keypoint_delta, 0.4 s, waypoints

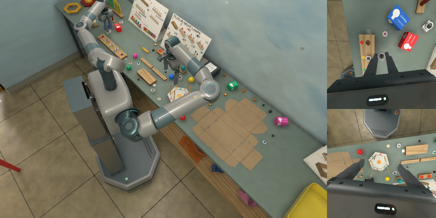R 54 1067 905, 0 100 0, -43 0 90, 128. L -476 1269 1605, 0 100 0, 62 0 79, 29. Base. Camera 1364, 1 85 52, 100 -1 0

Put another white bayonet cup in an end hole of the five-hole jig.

R500500500500500500500500500 L432515487471499482528499519 B500500500
